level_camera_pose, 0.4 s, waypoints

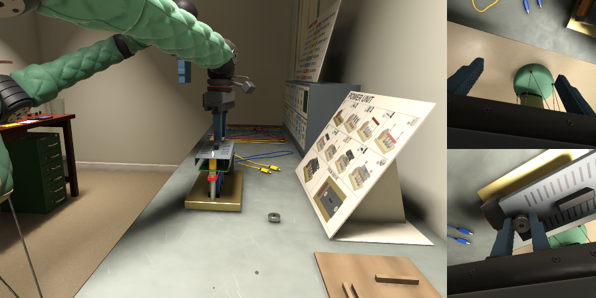R -8 161 791, 0 100 0, -33 0 -94, 24. L -129 16 1026, 0 100 1, -4 1 -100, 110. Camera 1107, 0 24 97, 100 -1 0
R498540448500600500467500406024 L468504507500600501496501400110

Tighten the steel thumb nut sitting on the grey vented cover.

R498540448499600499406499467021 L468504506500600501496501400110
